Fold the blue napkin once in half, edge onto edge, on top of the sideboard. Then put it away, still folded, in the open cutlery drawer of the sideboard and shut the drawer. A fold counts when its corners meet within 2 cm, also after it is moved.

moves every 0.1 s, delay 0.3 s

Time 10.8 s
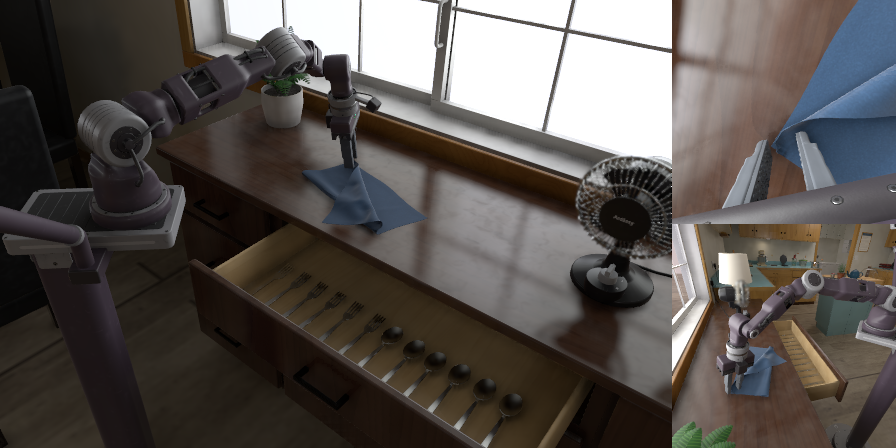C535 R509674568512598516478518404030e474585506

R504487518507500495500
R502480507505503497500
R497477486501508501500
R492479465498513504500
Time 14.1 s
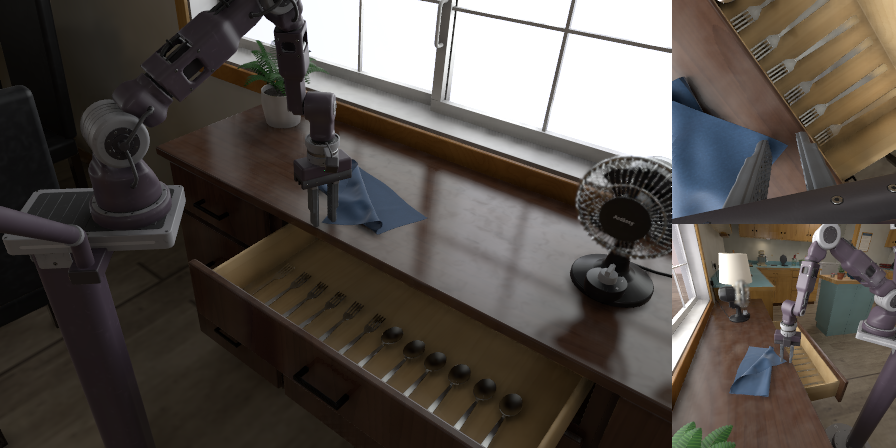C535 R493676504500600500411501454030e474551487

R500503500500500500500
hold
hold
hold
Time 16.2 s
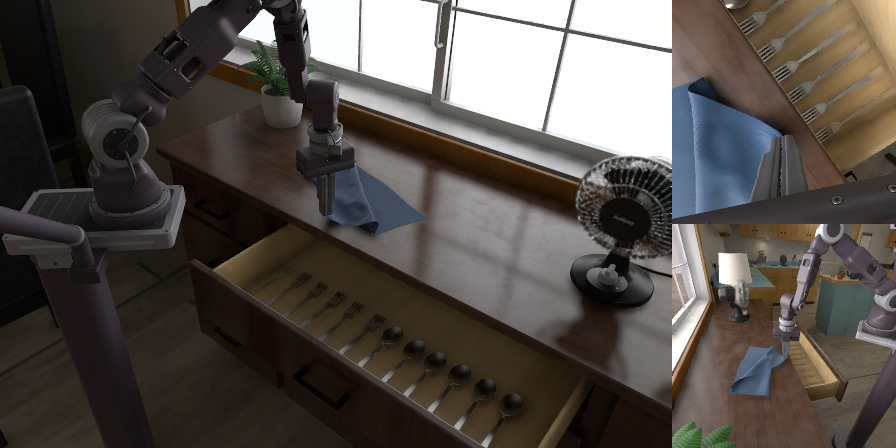C535 R495670504500600500411500454000e474547483

R520480502500508500500
R528475503500512501500
R533475503500515501500
R536475503500516500500
R538477504500517499500
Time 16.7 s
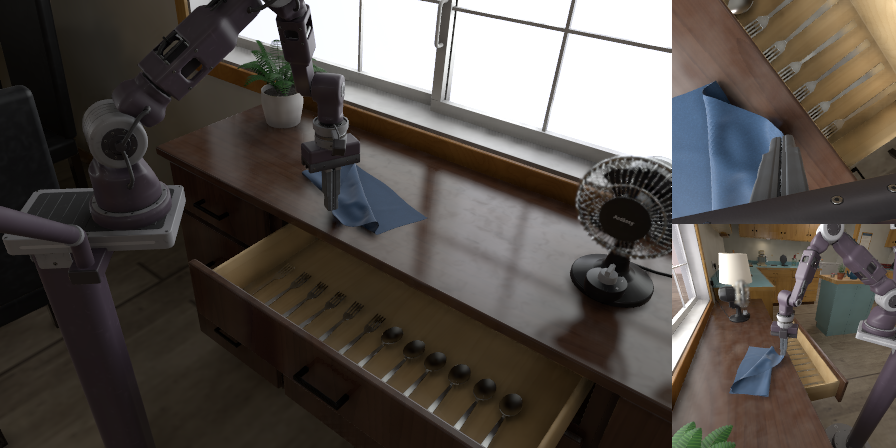C535 R500664504500600500408500461000e476546477

R537484504500517500500
R535492503500516500500
R531502502500515499500
R529509502500515499500
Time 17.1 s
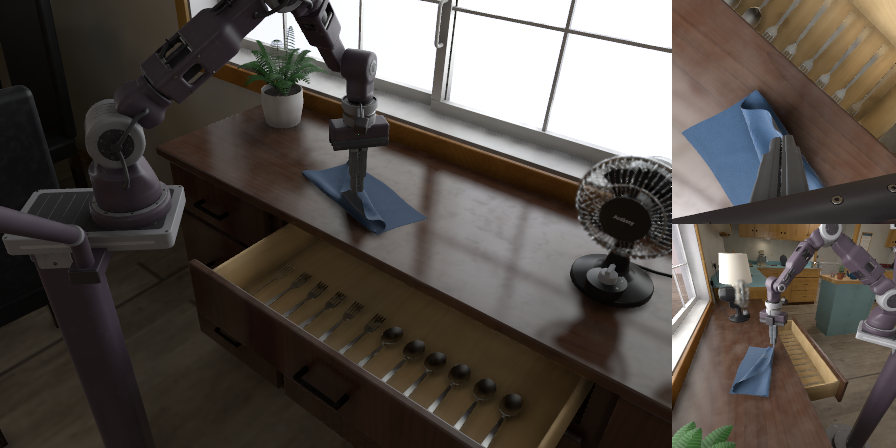C535 R515654506500600500401500484000e480549473

R528514503500515499500
R526515503500514499500
R523513502500512499500
R518510501500510499500
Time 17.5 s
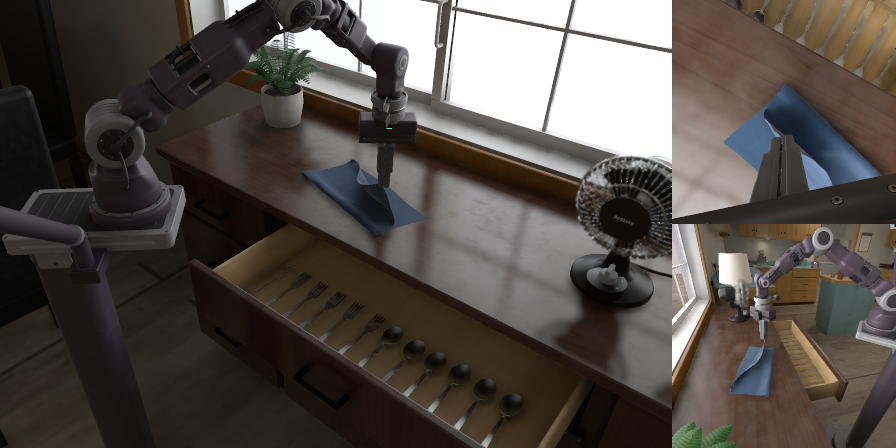C535 R526655507500600500400500503000e484556475

R511506501
R504502501500502500500
R501501500
hold
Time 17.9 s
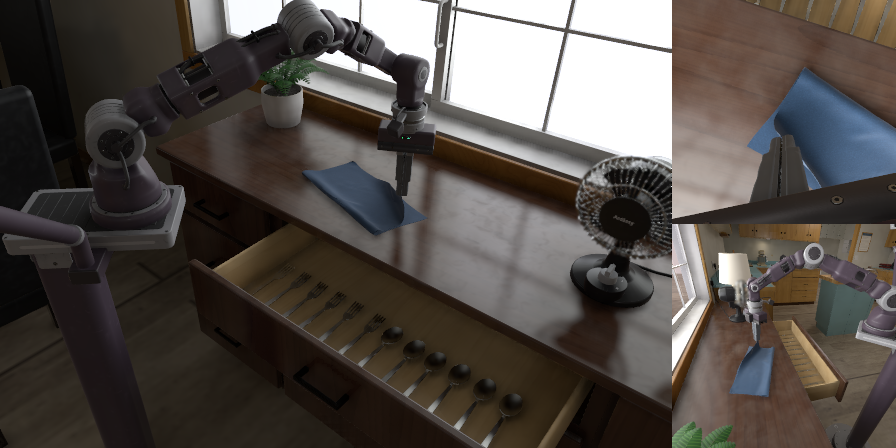C535 R536660508500600500402500521000e488567478

hold
hold
R508506501501499498500
R516513503501497497500
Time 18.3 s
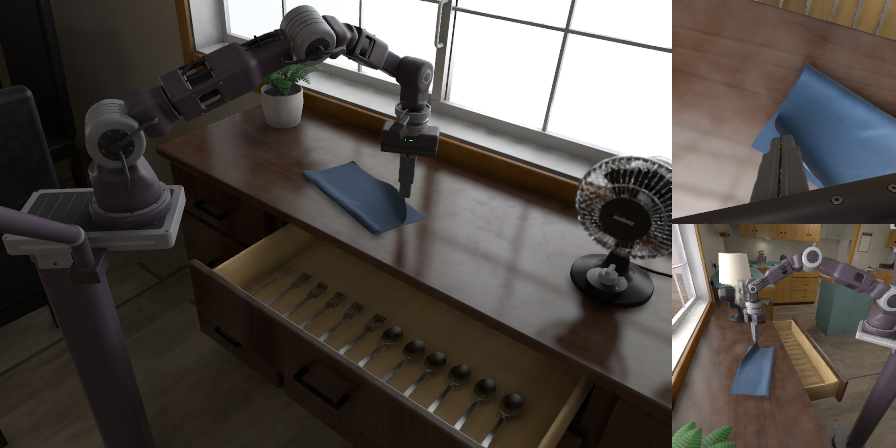C535 R537661508500600500403500523000e488568478

R519518503501497497500
R518519503501497497500
R514517502502498497500
R509516501
R506514500501500498500
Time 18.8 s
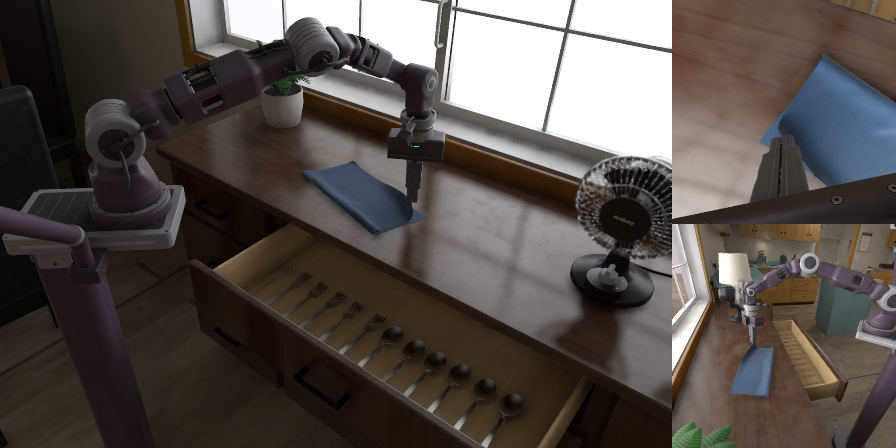C535 R542666509502600501402502520000e490575479

R505514500501500498500
R503509500
R501503499500500499500
R500500500
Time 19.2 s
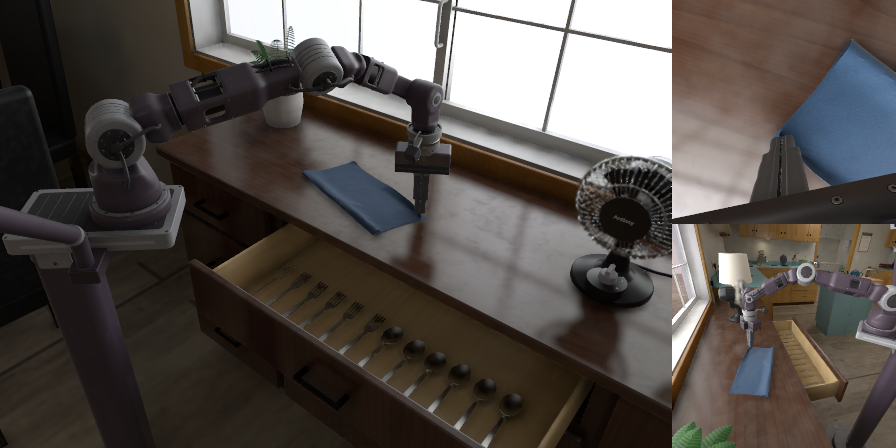C535 R547673509506600503402505518000e492583480

hold
hold
hold
R500500500500500500540
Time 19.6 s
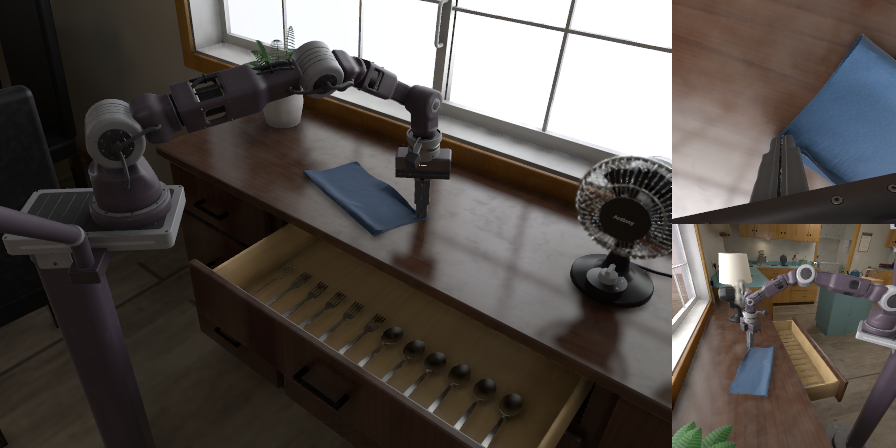C535 R547675509507600503402506518000e492583479

hold
hold
hold
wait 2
R501500500
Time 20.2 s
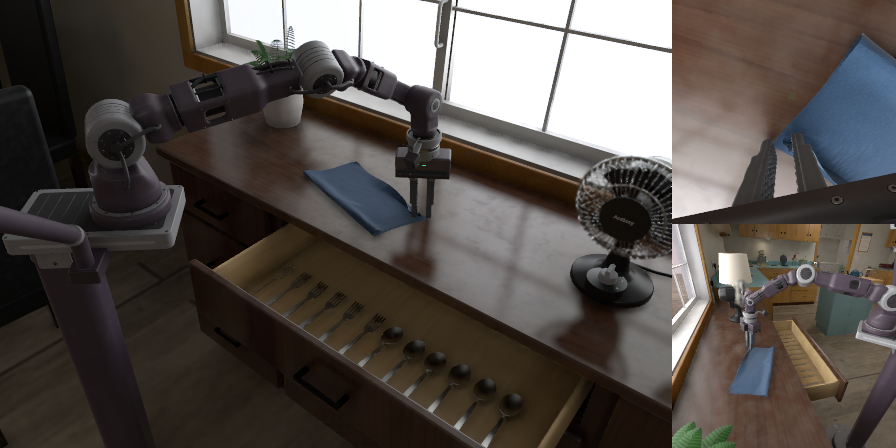C535 R547675509507600503402506518031e492583480

R509499498501500497500
R518497496503500494500
R519487496503502494500
R512476497502504496500
R502478497501509499500
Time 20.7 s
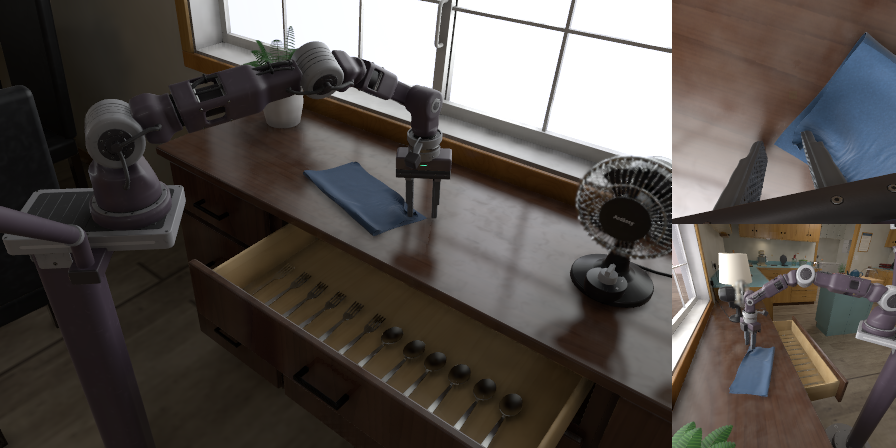C535 R550674508509599504402509518041e492583478

R493489496500513501500
R488496496500515503500
R486497497500516504500
R485498497500516504500
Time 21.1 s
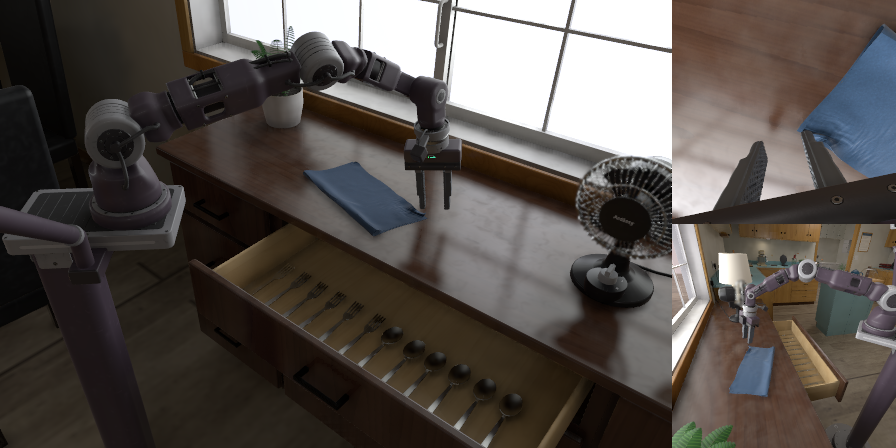C535 R553667507514599506405512528041e491576477

R486498497499516504500
R486498496499517504500
R486498497500516504500
R485498497500516504500
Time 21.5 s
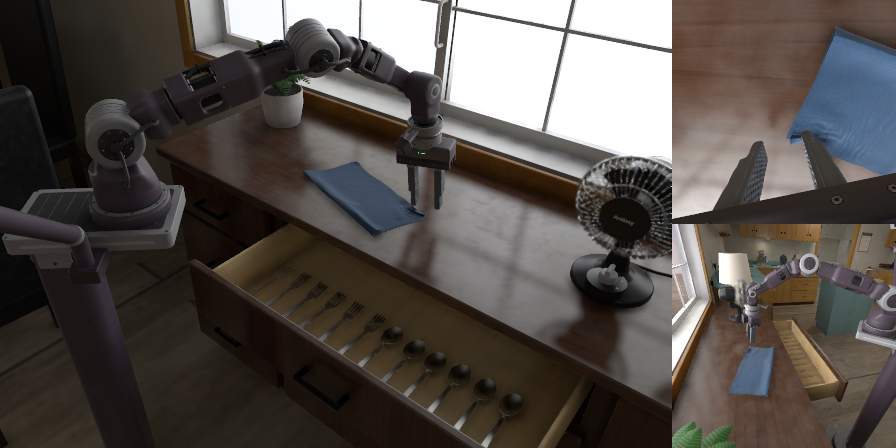C535 R547666505510599503413508548041e489572479

R486498497500516504500
R486498496500516503500
R486498496500516503500
R487498497500514504500
